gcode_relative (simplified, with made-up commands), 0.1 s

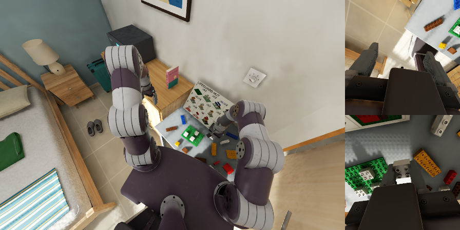R 444 -106 89, -1 -1 -100, -34 -94 2, 31. L 390 395 325, 0 0 -100, 0 -100 0, 94. Base. Camera 5 32 936, 48 23 -85, 43 -90 0

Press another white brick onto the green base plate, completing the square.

T1 G91 G1 X3.1 Y30.8 Z-2.5 A0.0 B-0.1 C1.0 S20.5
